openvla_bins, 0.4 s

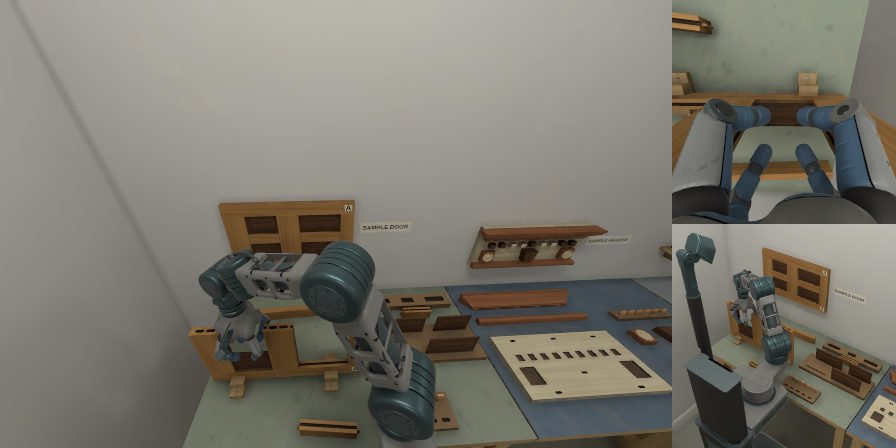R -245 339 623, 0 86 52, -75 -34 57, 50, tips 0 -34 157, 34 0 157, 0 34 157, -35 0 157. Base. Camera 785, 0 -86 -52

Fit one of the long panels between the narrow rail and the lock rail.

134 65 93 128 128 128 77 128 128 128 128 128 128 128 128 128 129 128 128 128 128 128
